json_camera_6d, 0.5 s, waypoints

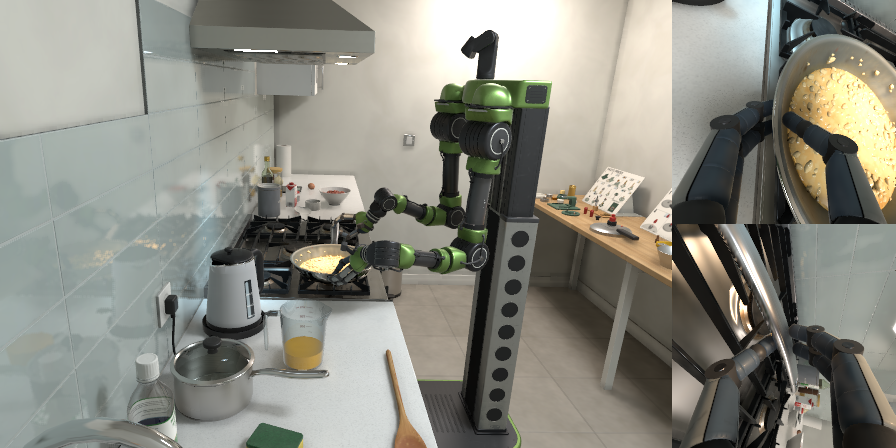R 3 18 1913, -94 22 24, -27 -94 -22, 13, tips 0 -15 146, 12 14 146, -12 16 146. L -7 172 1534, -72 55 42, 5 -57 82, 2, tips 0 7 143, 12 -13 149, -12 -11 147. Base. Camera 685, 3 -96 -29
{"right": {"position": [0.003, 0.018, 1.913], "rotation": [-0.180, 0.275, -0.944, -0.273, -0.936, -0.221], "gripper": 0.013, "thumb": [0.000, -0.015, 0.146], "index": [0.012, 0.014, 0.146], "middle": [-0.012, 0.016, 0.146]}, "left": {"position": [-0.007, 0.172, 1.534], "rotation": [-0.694, -0.611, -0.382, 0.047, -0.567, 0.822], "gripper": 0.002, "thumb": [0.000, 0.007, 0.143], "index": [0.012, -0.013, 0.149], "middle": [-0.012, -0.011, 0.147]}, "base": [0.000, 0.000, 0.000]}

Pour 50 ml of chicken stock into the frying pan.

{"right": {"position": [0.003, 0.019, 1.914], "rotation": [-0.182, 0.276, -0.944, -0.276, -0.936, -0.220], "gripper": 0.036, "thumb": [0.000, -0.028, 0.145], "index": [0.012, 0.026, 0.147], "middle": [-0.012, 0.026, 0.146]}, "left": {"position": [-0.006, 0.174, 1.535], "rotation": [-0.697, -0.608, -0.380, 0.047, -0.568, 0.822], "gripper": 0.029, "thumb": [0.000, 0.023, 0.145], "index": [0.012, -0.023, 0.147], "middle": [-0.012, -0.022, 0.146]}, "base": [0.000, 0.000, 0.000]}
